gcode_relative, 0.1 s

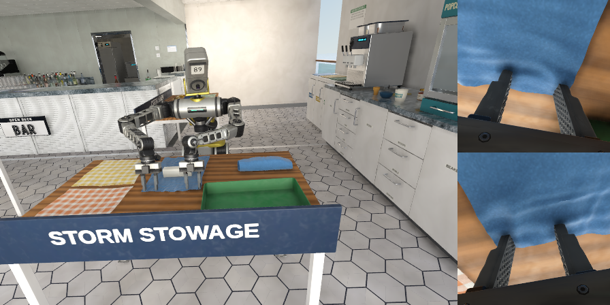R 596 -178 815, 26 1 -97, 0 100 1, 45. L 594 25 815, 26 0 -97, -1 100 0, 47. Base. Camera 1579 246 1377, -93 -4 -38, -2 100 -6

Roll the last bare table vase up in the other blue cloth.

T2 G91 G1 X0.0 Y0.0 Z0.0 A0.0 B-0.1 C0.0 S43.7
